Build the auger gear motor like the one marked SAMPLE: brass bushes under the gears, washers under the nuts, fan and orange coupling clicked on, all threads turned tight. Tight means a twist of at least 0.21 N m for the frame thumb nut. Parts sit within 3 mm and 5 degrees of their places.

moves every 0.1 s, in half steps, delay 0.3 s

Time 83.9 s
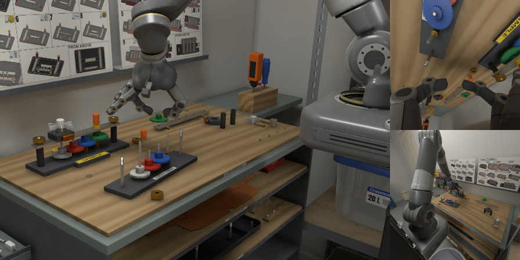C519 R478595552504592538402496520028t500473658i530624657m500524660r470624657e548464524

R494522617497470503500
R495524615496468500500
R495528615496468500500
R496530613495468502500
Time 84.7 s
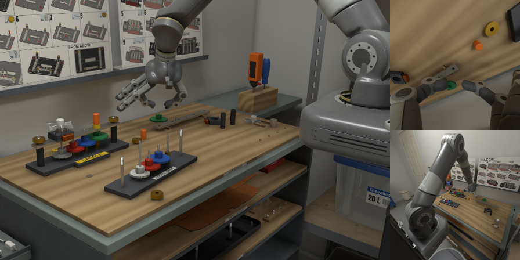C519 R475605607487595529404495473028t500473658i530624657m500524660r470624657e555478559

R495520559499488502500
R496512535
R497504516502498501500
R498502504
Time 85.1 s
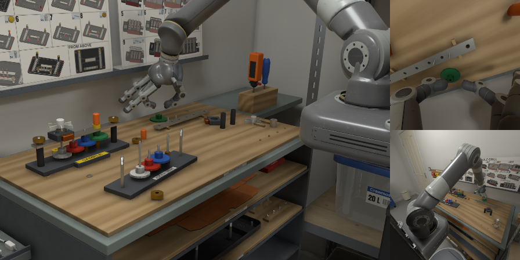C519 R474612628482595524410494456028t500473658i530624657m500524660r470624657e558491573

hold
hold
hold
hold
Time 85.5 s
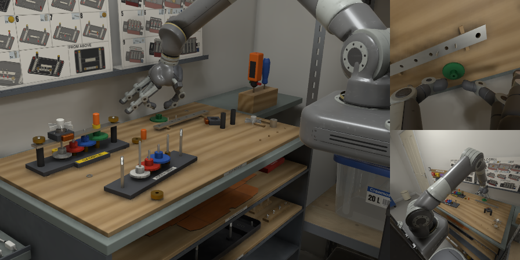C519 R473613631481595524411494454028t500473658i530624657m500524660r470624657e558493574

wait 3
R497512503
R496524505
R496534509497500501500
R496536509
R498530510
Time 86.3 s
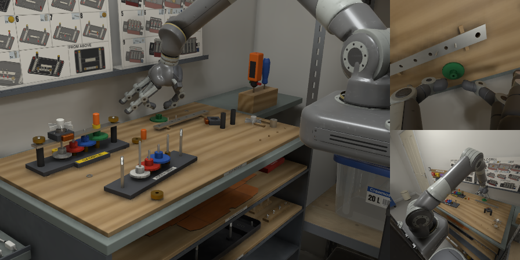C519 R473614631481595524411494455028t500473658i530624657m500524660r470624657e558493575

R498522506
hold
R500502500
hold
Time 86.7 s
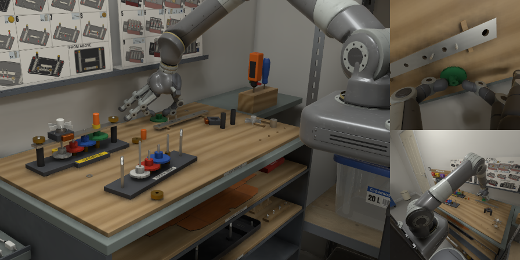C519 R472621633481595523411493455028t500473658i530624657m500524660r470624657e556499577

hold
Rt500504500m500495500
hold
Rt500504500m500495500
Rt500504500m500495500
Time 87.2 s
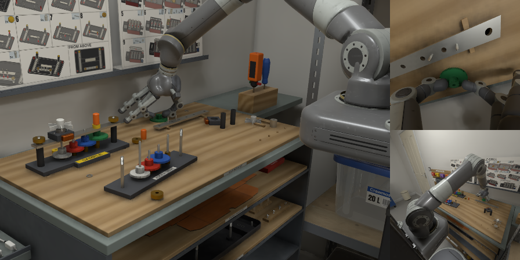C519 R472622633481595523411493455026t500474658i530624657m500524660r470624657e556500577

Rm500495500
Rt500498500m500495500
Rt500500499i500499501m500498498r500499501
Ri500494505m500497498r500494505
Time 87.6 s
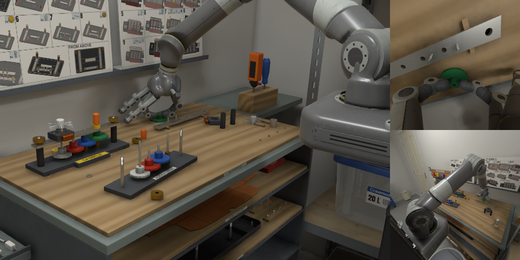C519 R472622633481595523411493455017t500478658i530624657m500518660r470624657e556500577

R500496500t500502498i500493506m500498498r500493506
R502484496t500503499i500492506m500497499r500492506
R503466493i500493506r500492506
R507448488502500501500i500494504r500493505
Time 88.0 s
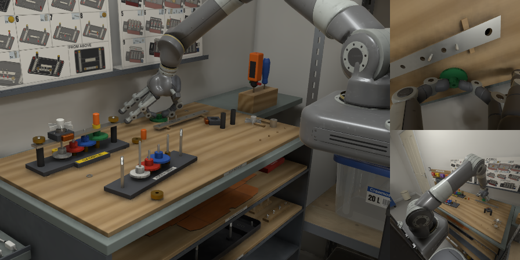C519 R472622633481595523411493455016t500477658i530621660m500516660r470621660e556500577

R511446468503502499500
R514458436501506498500i500499500r500497502
R515468409498512499500i500499501
R517468392498518499500
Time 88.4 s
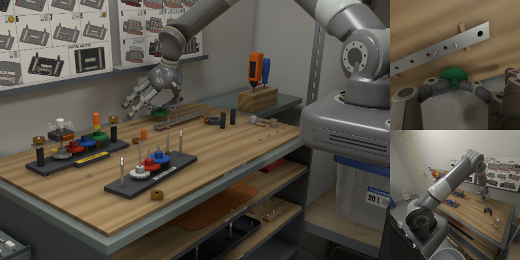C519 R473613629481595524411494455015t500478658i530612667m500517660r470612667e558491573

R518468384500522500500
R515470381500524500500
R512472379499524497500e494450426
R511474381499524497500
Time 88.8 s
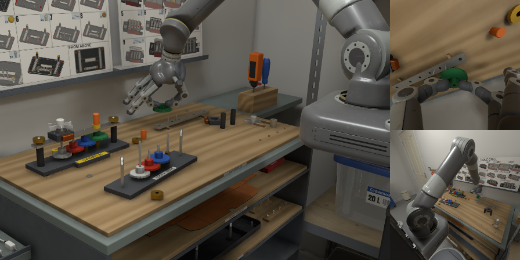C519 R477606607484595527406493467015t500478658i530611668m500517660r470611668e558476558

R513476382498526499500m500496498r500499501
R512476379498528499500r500498501
R513478377499526497500i500499500
R513480377499526497500r500498501
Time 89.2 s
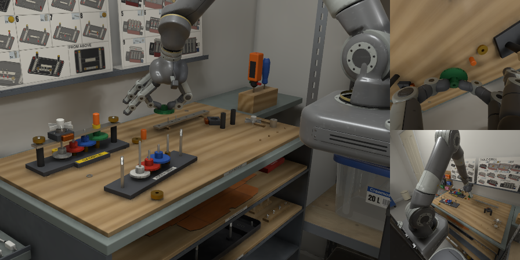C519 R480600584488595529402493482015t500478658i530611668m500517660r470611668e557468546

R512484379498528499500i500498501
R510488378498528499500
R509494386498524499500
R510500400498522499500
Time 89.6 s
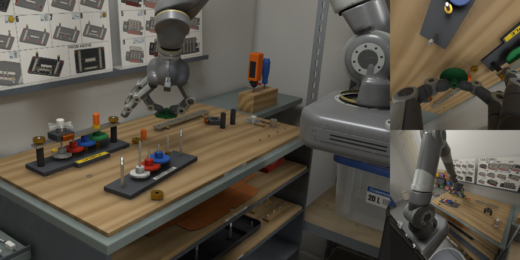C519 R483595557494595530400493503015t500478658i530610668m500516660r470608669e557461530

R510506424499516497500
R506510450499508497500
R502508475
R501504492
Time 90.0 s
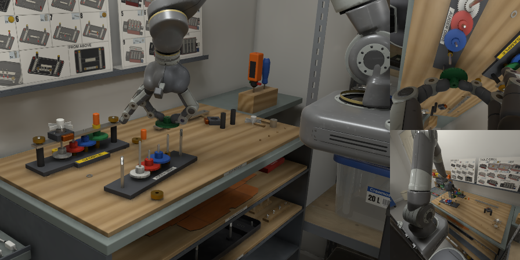C519 R485595533500595530403493522015t500478658i530609669m500516660r470608669e555459519

Ri500501499m500497499r500501499
hold
hold
hold
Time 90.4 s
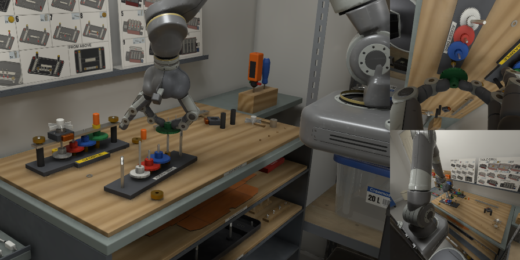C519 R486596528501595530403494524015t500478658i530609669m500516660r470608669e553460517

R499506502499500502500
R499512502i500501500r500502500
R499514502
R500514500502500501500
R500512500r500500499
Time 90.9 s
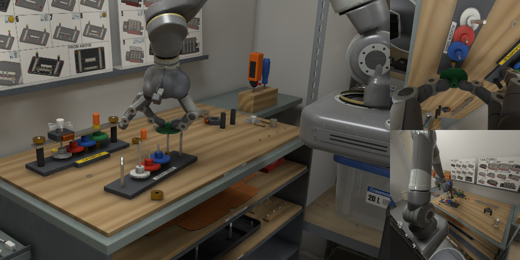C519 R486597528501595530403493524015t500478658i530609668m500517660r470609668e553460517

R500510500r500502498
Rr500501499
Rr500499500
hold
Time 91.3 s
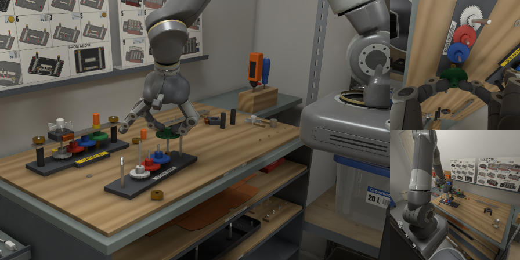C519 R485600528500595531403493524015t500478658i530611668m500517660r470611668e551461517

hold
hold
hold
R502500501
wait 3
R500508500e494506508
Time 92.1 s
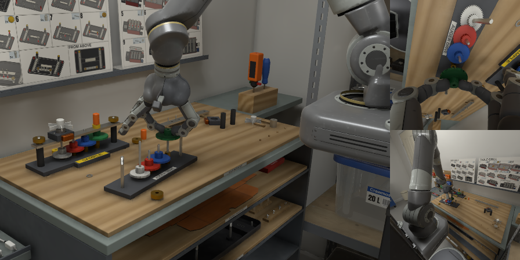C519 R486600528500595531403493524015t500478658i530610668m500517660r470610668e551461517

R500520500
R500532500
R500538500
R500534500
R500526500
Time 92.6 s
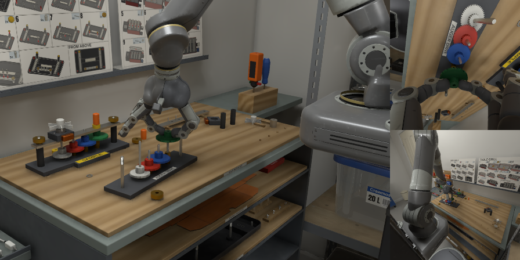C519 R486603528500595531403493524015t500478658i530610668m500517660r470610668e548463519

R501518498
R501510498
R500504500
hold
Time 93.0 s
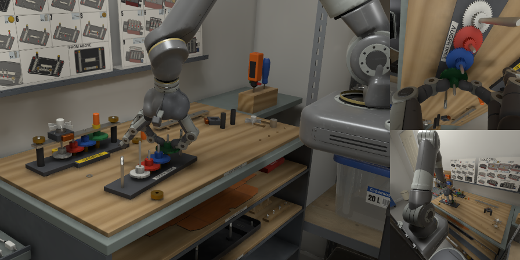C519 R486610528501595530403493524015t500478658i530610668m500517660r470610668e544466519

hold
Rt500501500m500498499
Rt500500501m500499500
Rt500498500m500502500
Rt500497500m500503500
Rt500495500m500504500
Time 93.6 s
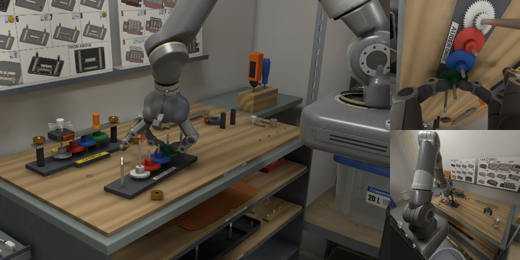C519 R486611528500595530403493524016t500478658i530610668m500517660r470610668e544466519

Rt500494500i500504497m500506500r500504497
Ri500509493r500509494
Rt500495501i500511492r500509494
Ri500509493r500508495
Ri500506495r500507495
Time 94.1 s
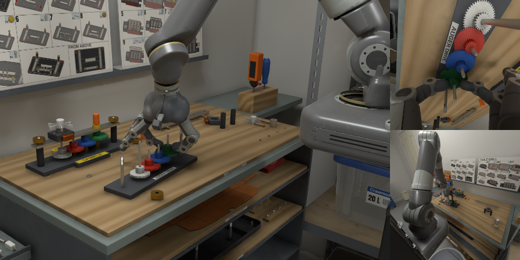C519 R485611528500595530403493524024t500474657i530611668m500521660r470611667e544467519

R502494501
R502484501r500502498
R500468500t500502501i500501499
R500452500t500503500r500502498
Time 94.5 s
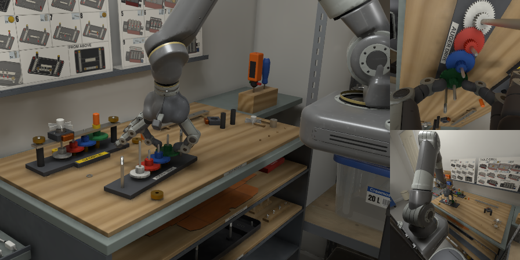C519 R486611528500595530403493524030t500470657i530623658m500524660r470623658e544466519

R508450516497500501500
R522462546493500501500
R534478575491500501500t500501500
R542490596490500502500
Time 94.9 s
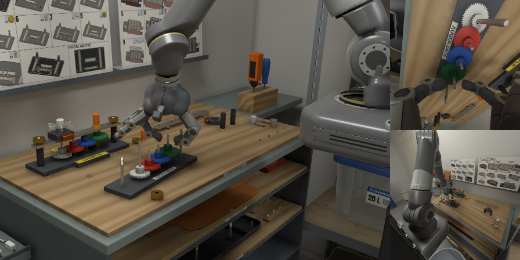C519 R486605528500595530403492524030t500471658i530624657m500524660r470622659e548463518

R549500605488500502500
R551504606488500502500r500503497
R550506608490500502500
R550508608490500502500
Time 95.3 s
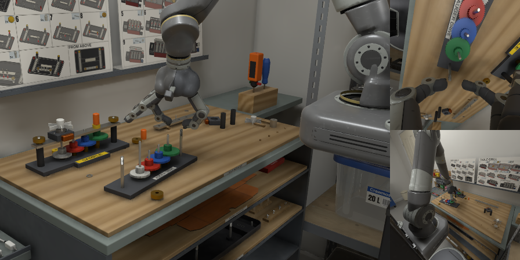C519 R494599546498597524403492524028t500472658i530624657m500524660r470622659e561458527

R551510606490500502500e536510563
R548512607490500502500
R548514607490500502500
R549516605490500502500
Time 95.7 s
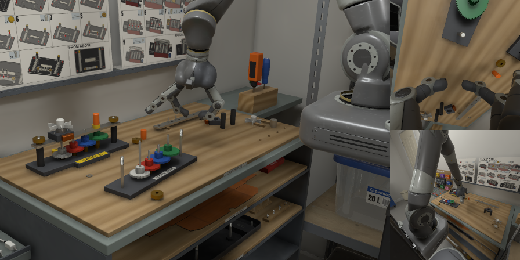C519 R504600566497599516403493524028t500473658i530624657m500524660r470622659e568458535

R550518603490500502500
R549520605492500503500r500504496
R546522597495500502500
R539522582495500502500
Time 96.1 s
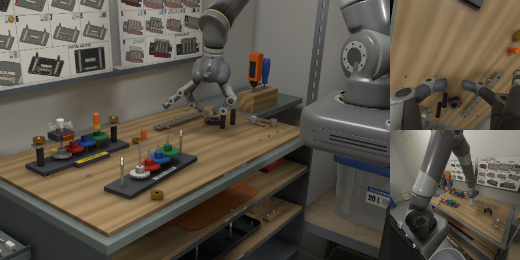C519 R516604593495600508403493524028t500473658i530624657m500524660r470622659e578464554

R528518562496500500500
R519514538
R509508519
R501502507502500501500
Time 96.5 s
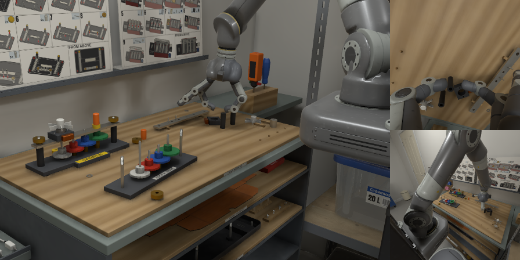C519 R526609613493600502403493525028t500473658i530624657m500524660r470622659e584471566

hold
hold
R501512498m500499499r500502498
R501526498t500502500m500499500r500504496
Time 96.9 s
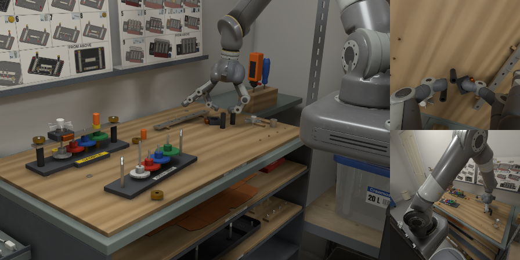C519 R527610617493600502403493525028t500473658i530624657m500524660r470622659e584472568

R501534498r500504496
R501536498
R501530498e497518516
R500522500r500503497
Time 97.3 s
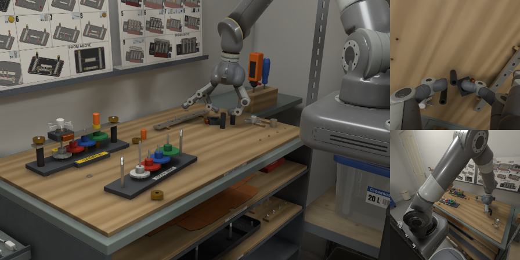C519 R527614617493600502403493525027t500473658i530624657m500523660r470622660e583474570

R499512502
hold
hold
R501498498500498500500r500503497
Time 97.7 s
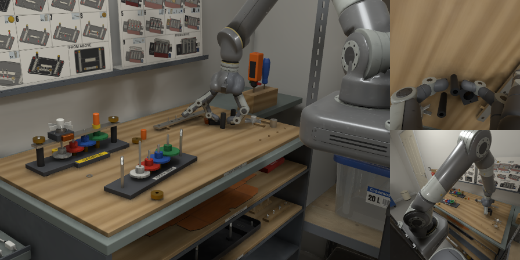C519 R527620617493600502403493525026t500474658i530624657m500523660r470621660e582478572

hold
R500500500
Rt500504500m500496500r500505496
Rt500505500m500495500
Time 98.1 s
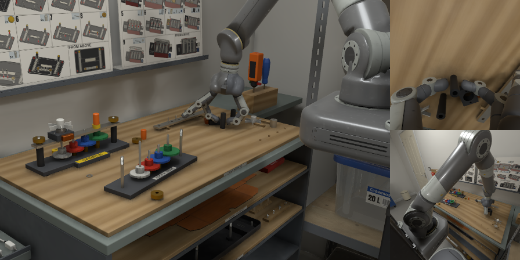C519 R527620616493600502403493524026t500474658i530624657m500523660r470621661e582477572

Rm500495500
Rt500504500m500495500
Rt500503500m500495500
Rt500500499m500495500
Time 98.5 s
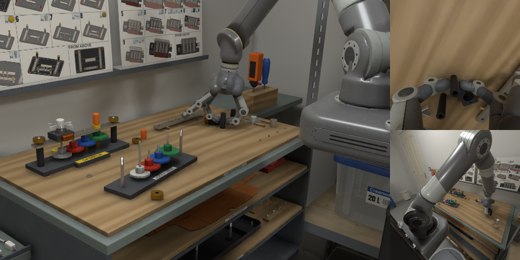C519 R527620616493600502403493524017t500478658i530624657m500519660r470624658e582477572

Ri500499501m500498498r500499501
Rt500501498i500494505m500497497r500496504
Rt500503498i500493506m500497498r500494505
R500492500i500492506r500494505
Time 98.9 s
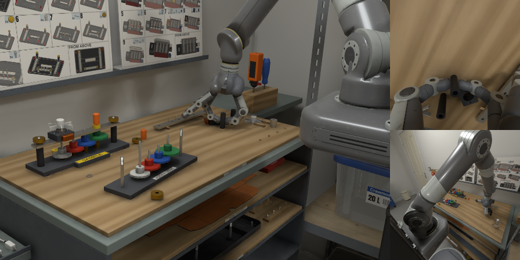C519 R527620616493600502403493524014t500479658i530624657m500516661r470625657e582477572

R500484500t500503499i500492506r500494505
R499478497i500493505r500494505
R497478492i500493505
R487476473m500496499r500499501
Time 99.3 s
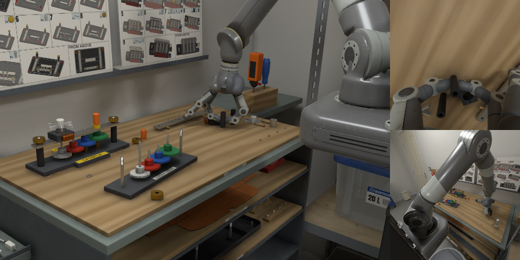C519 R527619617493600502403493524013t500479657i530616664m500516660r470619662e582477572

R475470451
R460462425
R451460406
R448460398
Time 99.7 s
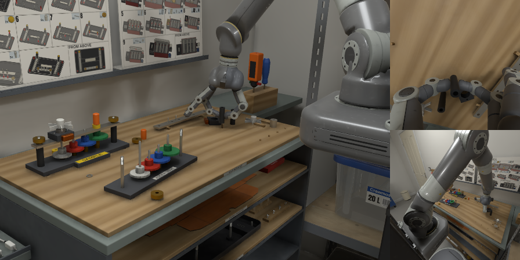C519 R525614612493600502403493524013t500480658i530609669m500516660r470614666e583474569

R446460395
R445462392
R444466390
R444468392
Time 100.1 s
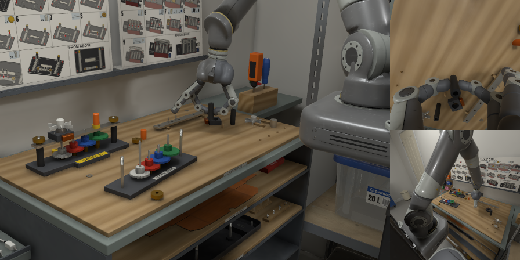C519 R513604589493600502403493524013t500480658i530609669m500516660r470615665e577463553

R444468392e482484455
R444470392e482488460
R444474392e478492460
R444476390e474496463
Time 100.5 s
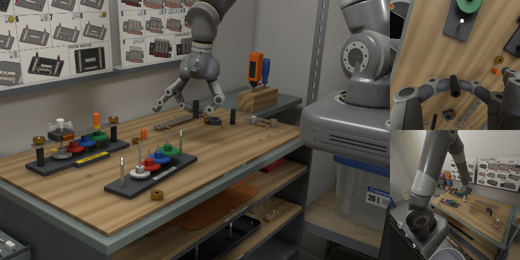C519 R502597567493600502403493524013t500480658i530609669m500516660r470615665e573459543

R442478389
R444482390
R442486389
R442488389
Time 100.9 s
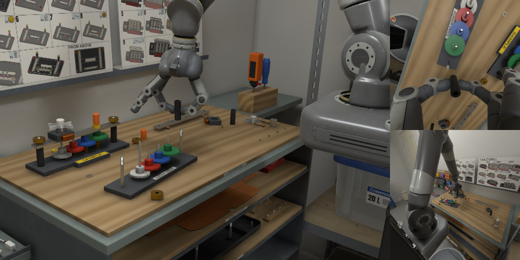C519 R489591543493600502403493524013t500480658i530609669m500516660r470615665e568457534

R443492387
R442500389
R444508392
R450518403
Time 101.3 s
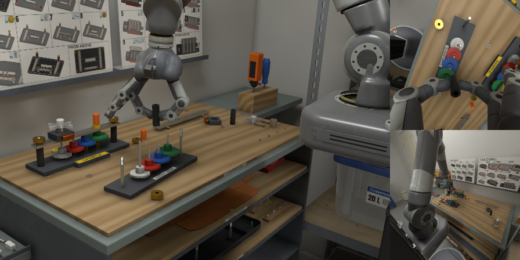C519 R475588515494600502403493524013t500480658i530609669m500516660r470615665e557459525

R459526418e448532478
R473524445499502502500e462526486
R485518470
R494508489
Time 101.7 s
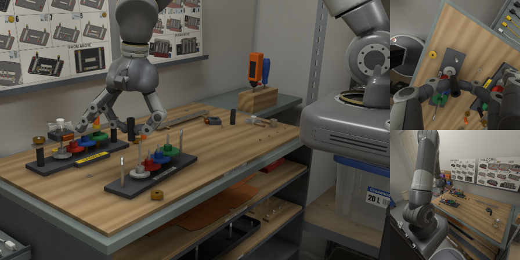C519 R465591495494600502403494524013t500480658i530609669m500516660r470615665e547464520

R499502497t500502500i500499500m500496497
hold
hold
R501506503
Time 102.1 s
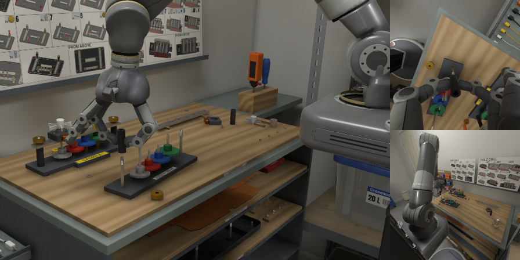C519 R462595489493600502403493525013t500479658i530608669m500516660r470615665e541468517

R501512503
R501514503503500499500
R500514500
R501512498
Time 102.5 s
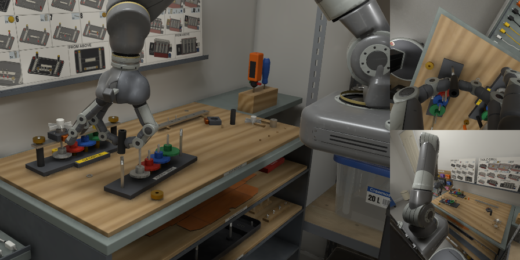C519 R462596489493600502403493525013t500479658i530608669m500515659r470615665e541469517

R500510500
hold
hold
hold
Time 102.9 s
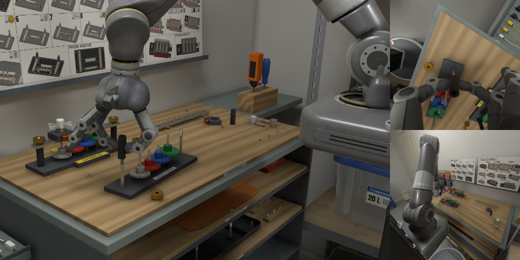C519 R462599489494600503403493525013t500479658i530608669m500515659r470615665e539470517

R500510500
R500522500
R500536500
R502544501
